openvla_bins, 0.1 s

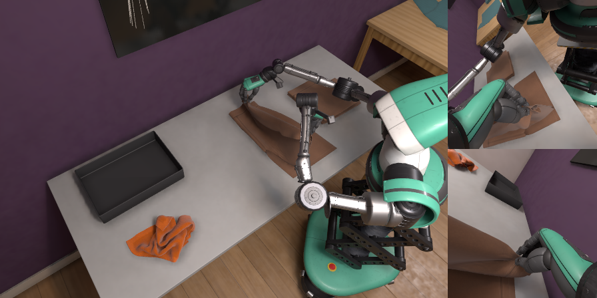R 110 -239 1628, -21 63 75, -95 4 -30, 1, tips 16 37 126, 22 53 126, 3 52 127, -13 49 123, -28 49 109. L 341 -66 1337, -15 70 70, -71 41 -57, 0, tips 16 -38 125, 21 -52 126, 3 -49 125, -12 -48 122, -28 -49 110. Base. Camera 1279, 0 -60 -80

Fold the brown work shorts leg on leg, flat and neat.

128 128 128 128 128 128 0 128 128 128 128 128 128 128 128 128 128 128 128 128 128 128 128 128 128 128 128 128 0 128 128 128 128 128 128 128 128 128 128 128 128 128 128 128 128 128 128
